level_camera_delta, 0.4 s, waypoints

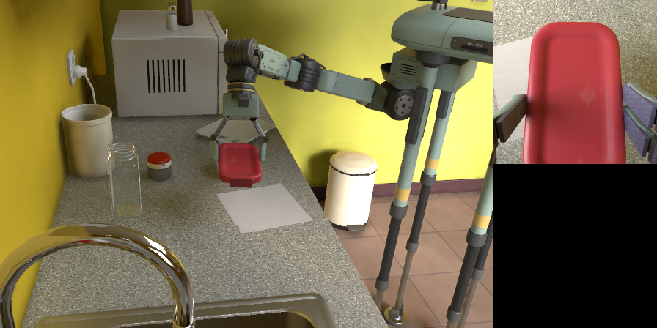R 2 535 1081, 1 89 -45, -100 -3 -7, 97. Camera 647, 2 46 89, 100 -4 0

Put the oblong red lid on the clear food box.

R481503613492487504497
